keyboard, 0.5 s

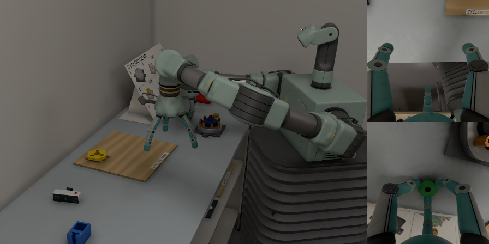R 42 815 1845, 1 100 0, -58 1 -81, 37, tips 0 -26 146, 23 13 146, -24 13 146. L -26 611 1185, 0 100 0, -18 0 98, 142, tips 0 82 147, 71 -41 147, -71 -41 147. Base. Camera 842, 1 42 91, 100 -3 0

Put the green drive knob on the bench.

R> f5 z2 thumb 0 -12 3 index 15 8 6 middle -16 8 5
